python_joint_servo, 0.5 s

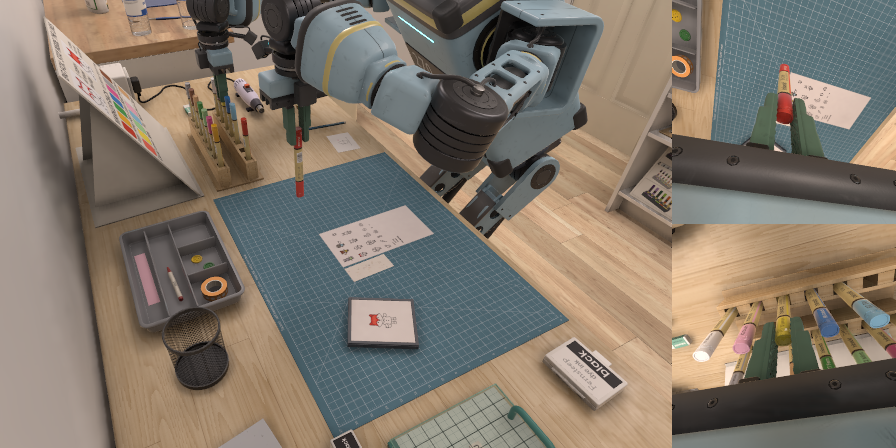R joints 114 33 -78 85 84 -98 43, 581 -188 145, 0 0 -100, -15 99 0, 15. L joints 124 43 -77 106 -83 104 -12, 489 199 227, 0 0 -100, -97 -23 0, 15. Torso joints 363. Base. Camera 661 920 652, -25 -72 -65, -95 32 1
right.servo_j([1.997, 0.570, -1.358, 1.481, 1.472, -1.718, 0.745])
right.gripper.move(0.015)
left.servo_j([2.162, 0.744, -1.343, 1.855, -1.449, 1.815, -0.203])
left.gripper.move(0.015)
torso.move(0.363)
base.move(0.000, 0.000, 0.000)

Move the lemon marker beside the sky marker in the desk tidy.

right.servo_j([2.062, 0.560, -1.342, 1.466, 1.519, -1.775, 0.748])
right.gripper.move(0.000)
left.servo_j([2.160, 0.744, -1.344, 1.856, -1.450, 1.814, -0.203])
left.gripper.move(0.000)
